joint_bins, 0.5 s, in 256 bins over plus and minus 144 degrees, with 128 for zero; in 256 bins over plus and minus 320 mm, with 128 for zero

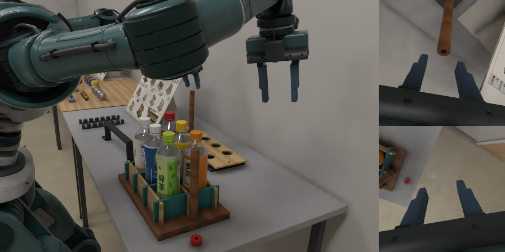R joints 112 64 -94 92 -87 99 -13, 488 -389 1112, 16 -6 -99, 64 -75 15, 46. L joints 102 31 -123 54 -88 59 -123, 685 353 971, 38 23 -90, -51 86 0, 44. Torso joints 404. Base. Camera 37 -857 1262, 44 83 -33, 89 -46 2

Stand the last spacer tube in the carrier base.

128 128 128 128 128 128 128 106 125 127 128 127 127 125 129 102 128 128 128 128
